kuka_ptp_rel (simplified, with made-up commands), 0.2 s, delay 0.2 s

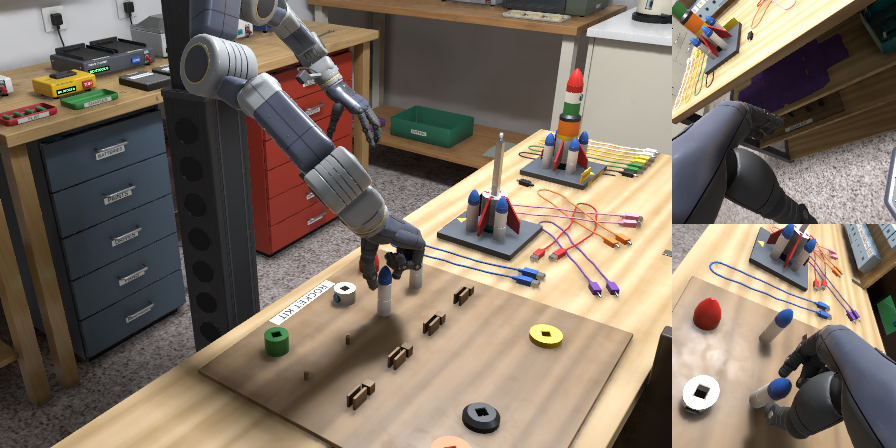R joints 58 33 -43 42 62 -76 -100, 434 -364 876, -6 4 -100, 50 87 0, 18, tips 15 24 124, 15 70 125, 6 44 74, -10 40 66, -21 39 59. L joints 66 -41 18 94 58 -62 -113, 125 253 856, 0 0 -100, -100 0 0, 96, tips 15 12 123, 21 -106 124, 4 -106 125, -13 -107 122, -28 -104 102. Torso joints 814. Base. Camera 724 -1224 1428, -36 82 -45, 92 39 -1

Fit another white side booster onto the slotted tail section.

R: GRIP(0.0)
R: SET_thumb({thumb_x -0.6, thumb_y 6.1, thumb_z 0.0})
R: SET_index({index_x 0.0, index_y -5.9, index_z 0.0})
